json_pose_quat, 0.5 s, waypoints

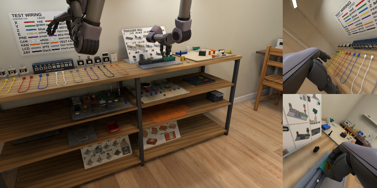R 434 -429 912, 2 1 -100, -3 -100 -1, 19, tips 14 30 124, 22 64 125, 5 63 125, -12 42 56, -28 39 51. L 472 334 1141, 12 23 -97, -62 -74 -25, 96, tips 15 12 123, 26 -105 124, 5 -106 125, -16 -106 122, -40 -102 103. Base. Camera -711 622 1236, 75 -52 -39, -59 -81 -5
{"right": {"position": [0.434, -0.429, 0.912], "rotation": [0.005, -1.000, 0.014, -0.008], "gripper": 0.019, "thumb": [0.014, 0.030, 0.124], "index": [0.022, 0.064, 0.125], "middle": [0.005, 0.063, 0.125], "ring": [-0.012, 0.042, 0.056], "little": [-0.028, 0.039, 0.051]}, "left": {"position": [0.472, 0.334, 1.141], "rotation": [0.129, -0.933, 0.336, -0.017], "gripper": 0.096, "thumb": [0.015, 0.012, 0.123], "index": [0.026, -0.105, 0.124], "middle": [0.005, -0.106, 0.125], "ring": [-0.016, -0.106, 0.122], "little": [-0.040, -0.102, 0.103]}, "base": [0.000, 0.000, 0.000]}

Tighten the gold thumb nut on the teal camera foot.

{"right": {"position": [0.435, -0.430, 0.912], "rotation": [0.002, -0.961, 0.275, -0.001], "gripper": 0.004, "thumb": [0.016, 0.039, 0.122], "index": [0.022, 0.060, 0.124], "middle": [0.005, 0.060, 0.124], "ring": [-0.011, 0.041, 0.056], "little": [-0.027, 0.039, 0.052]}, "left": {"rotation": [0.128, -0.933, 0.336, -0.017]}}
